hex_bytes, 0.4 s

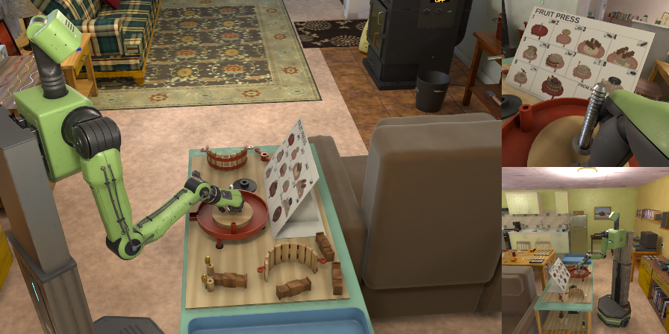R -86 1182 1461, 1 93 38, 98 -8 17, 29, tips 14 16 124, 15 77 125, 6 44 74, -10 40 66. Base. Camera 1292, -1 57 82, 100 1 0

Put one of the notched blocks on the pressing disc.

7018C666D8037A4991B1E800800800800800800800800800800800800800800800
